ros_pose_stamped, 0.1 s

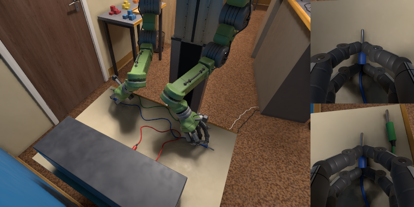R 420 -228 26, -5 -63 -77, -100 8 -1, 0, tips 18 -4 146, 18 6 146, -18 9 146, -18 -8 146. L 460 263 26, 5 63 -77, 100 -9 0, 0, tips 18 4 146, 18 -7 146, -18 -9 147, -18 9 147. Base. Camera 877 272 662, -59 -34 -73, -48 88 -2
right_pose: {position: {x: 0.4201, y: -0.2284, z: 0.0257}, orientation: {x: 0.637, y: -0.693, z: 0.231, w: 0.246}}
right_gripper: {position: 0.0000}
right_thumb: {thumb_x: 0.0184, thumb_y: -0.0041, thumb_z: 0.1460}
right_index: {index_x: 0.0184, index_y: 0.0056, index_z: 0.1462}
right_middle: {middle_x: -0.0184, middle_y: 0.0087, middle_z: 0.1462}
right_ring: {ring_x: -0.0184, ring_y: -0.0083, ring_z: 0.1461}
left_pose: {position: {x: 0.4599, y: 0.2625, z: 0.0261}, orientation: {x: -0.694, y: -0.636, z: -0.248, w: 0.228}}
left_gripper: {position: 0.0000}
left_thumb: {thumb_x: 0.0184, thumb_y: 0.0043, thumb_z: 0.1464}
left_index: {index_x: 0.0184, index_y: -0.0073, index_z: 0.1462}
left_middle: {middle_x: -0.0184, middle_y: -0.0090, middle_z: 0.1465}
left_ring: {ring_x: -0.0184, ring_y: 0.0089, ring_z: 0.1466}
base: {forward: 0.0000, left: 0.0000, turn_left: 0.000}

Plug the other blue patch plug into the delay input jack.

right_pose: {position: {x: 0.4203, y: -0.2290, z: 0.0272}, orientation: {x: 0.637, y: -0.692, z: 0.232, w: 0.246}}
right_thumb: {thumb_x: 0.0184, thumb_y: 0.0277, thumb_z: 0.1223}
right_index: {index_x: 0.0184, index_y: -0.0392, index_z: 0.1084}
right_middle: {middle_x: -0.0184, middle_y: -0.0370, middle_z: 0.1102}
right_ring: {ring_x: -0.0184, ring_y: 0.0365, ring_z: 0.1100}
left_pose: {position: {x: 0.4599, y: 0.2626, z: 0.0257}, orientation: {x: -0.694, y: -0.636, z: -0.248, w: 0.228}}
left_gripper: {position: 0.0004}
left_thumb: {thumb_x: 0.0184, thumb_y: -0.0037, thumb_z: 0.1424}
left_index: {index_x: 0.0184, index_y: 0.0047, index_z: 0.1402}
left_middle: {middle_x: -0.0184, middle_y: 0.0040, middle_z: 0.1405}
left_ring: {ring_x: -0.0184, ring_y: -0.0041, ring_z: 0.1406}
base: {forward: 0.0002, left: 0.0000, turn_left: 0.000}
